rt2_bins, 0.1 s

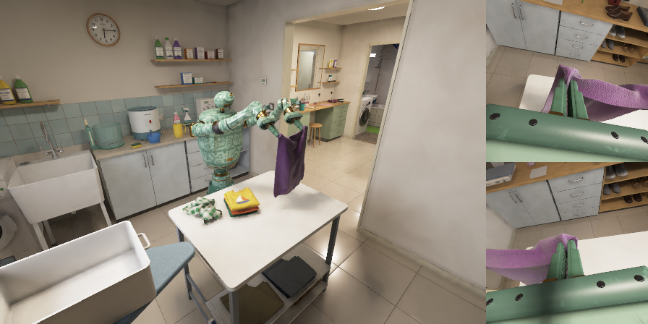R 774 -103 1288, 82 5 -57, 7 -100 1, 4. L 775 109 1284, 82 -7 -57, -7 -100 1, 4. Base. Camera 1588 -982 1637, -72 57 -40, 62 78 -2

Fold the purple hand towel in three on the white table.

0 128 128 128 128 128 128 246 128 128 128 128 128 128 247 124 144 128
